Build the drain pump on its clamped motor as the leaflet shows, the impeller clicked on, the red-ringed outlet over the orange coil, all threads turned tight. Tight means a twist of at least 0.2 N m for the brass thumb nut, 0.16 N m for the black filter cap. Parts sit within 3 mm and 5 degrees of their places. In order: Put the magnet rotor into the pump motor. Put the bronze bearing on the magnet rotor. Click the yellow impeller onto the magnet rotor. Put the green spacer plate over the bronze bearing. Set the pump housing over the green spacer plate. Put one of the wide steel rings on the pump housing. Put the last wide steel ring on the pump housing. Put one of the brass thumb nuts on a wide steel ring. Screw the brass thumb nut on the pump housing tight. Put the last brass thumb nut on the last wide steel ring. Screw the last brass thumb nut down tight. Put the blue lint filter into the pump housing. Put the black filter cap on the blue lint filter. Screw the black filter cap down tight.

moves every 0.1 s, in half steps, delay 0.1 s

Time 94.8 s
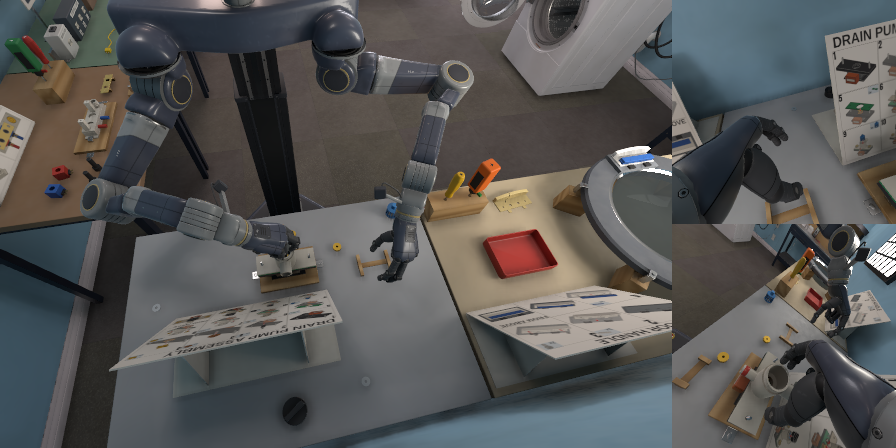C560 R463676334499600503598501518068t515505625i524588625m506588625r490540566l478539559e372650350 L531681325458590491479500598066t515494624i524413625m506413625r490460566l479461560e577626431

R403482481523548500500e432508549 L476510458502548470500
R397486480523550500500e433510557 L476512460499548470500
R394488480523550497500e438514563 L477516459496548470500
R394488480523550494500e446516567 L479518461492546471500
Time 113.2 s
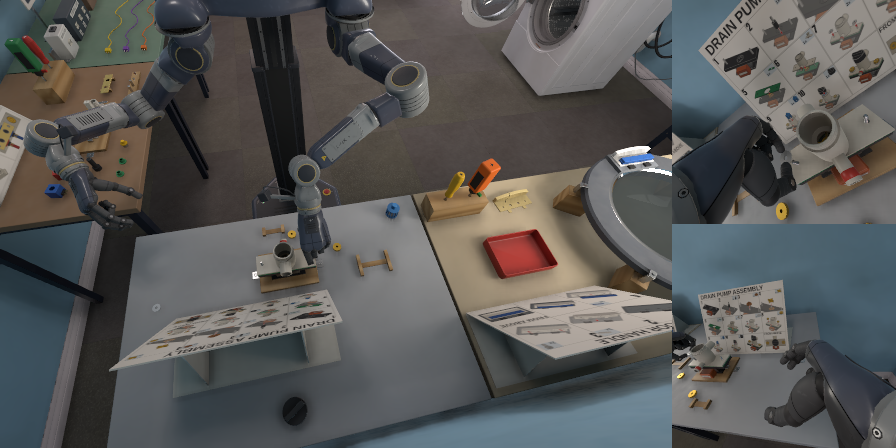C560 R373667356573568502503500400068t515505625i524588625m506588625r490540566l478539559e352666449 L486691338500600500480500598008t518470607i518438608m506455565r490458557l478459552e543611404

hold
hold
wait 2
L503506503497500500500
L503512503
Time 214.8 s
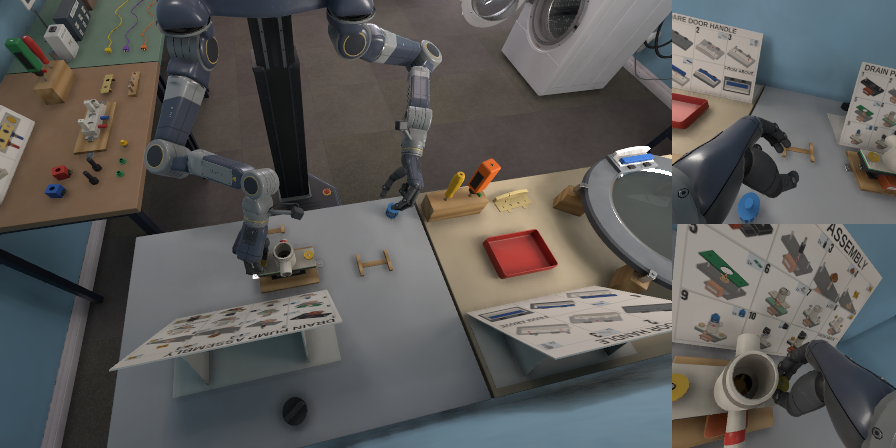C560 R453696332500600500467500406016t515531624i525560626m507564626r490542556l478542551e391659391 L543679374440569459444500583036t516479624i524428625m507428626r490460566l478461559e576648495

Rt504528488i497487494m498483492
R497500503500500500500t504531486i496485494m498482491
R497498503
hold
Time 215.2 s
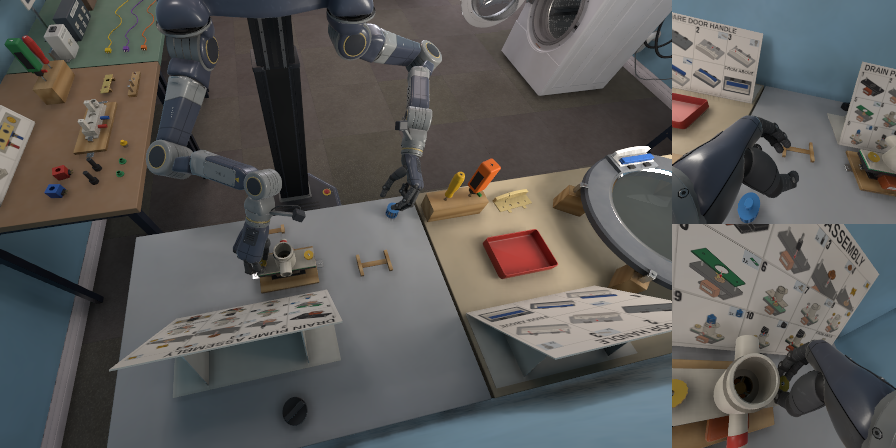C560 R454696332500600500465500406015t515532624i524561625m505563625r490543556l478542551e392658390 L543679374440568459444500583036t516479624i524428625m507428626r490460566l478461559e576648495

Rt504530487
hold
Rt502520493i499489496m501488495
Rt500505499i500497499m500497499
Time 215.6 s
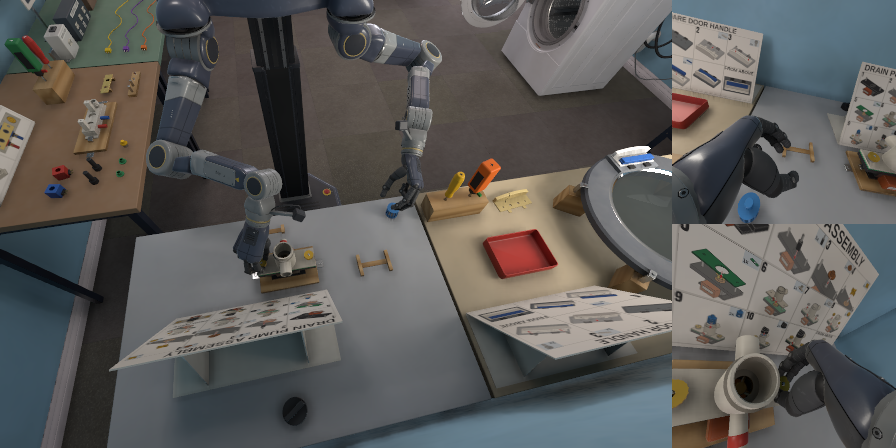C560 R454696332500600500465500406015t516532624i523561625m504563625r490543556l478542551e392658390 L543679374440568459444500583036t516479624i524428625m507428626r490460566l478461559e576648495

Rt499499500i500501500m500501500
Rt499498500i499503500m499502500
Rt499497500i499503500m500503500
Rt499495500i499505500m500505500r500500501l500500501
Rt499492500i500508500m501507500r500500503l500499504
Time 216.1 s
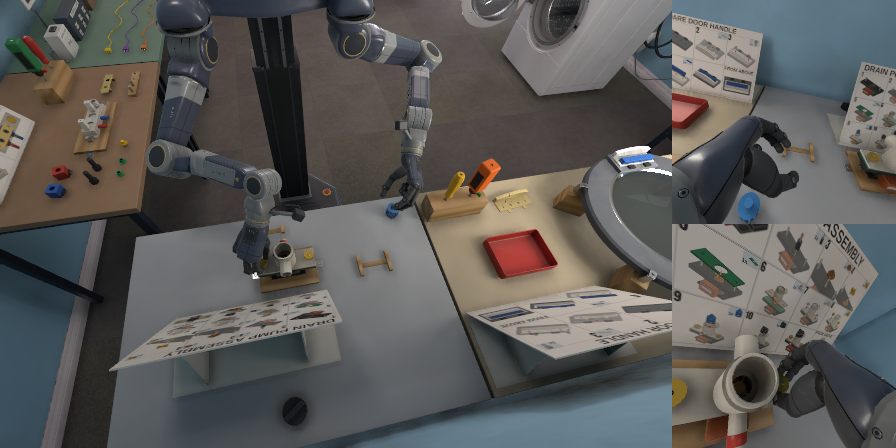C560 R453695332500600500465500406022t516529624i523565626m504565625r490543556l478542551e392658390 L543679375440569459444500583036t516479624i524428625m507428626r490460566l478461559e576648495

Ri501506500m502505500r500499503l500499503
Rt500497500r500498506l501498505
Rr500499504l500500503
R498498501500488500500r500500504l500500503
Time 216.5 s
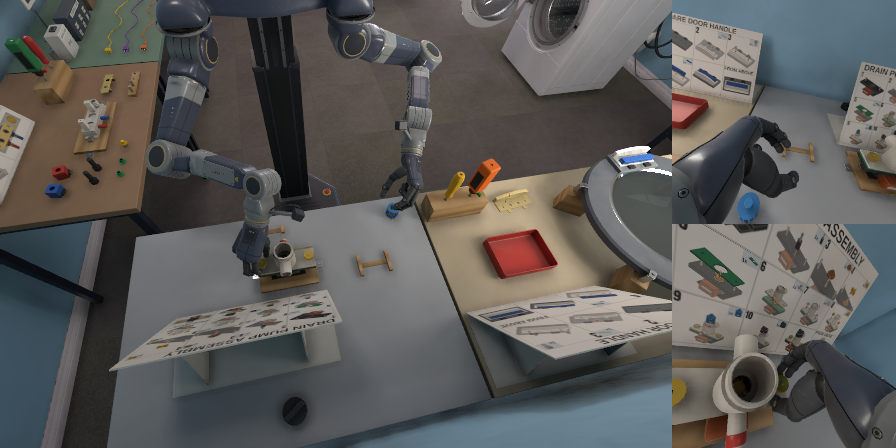C560 R453695332500600500465500406035t515522624i523572626m506572626r490541560l478540555e392658390 L543679374440569459444500583036t516479624i524428625m507428626r490460566l478461559e576648495

R498500501500452500500r500500502l500500502
R497500503502418499500r500500502e430498525
R495500504502404499500r500500502
R494498502499402498500r500500502l501500501e432484521
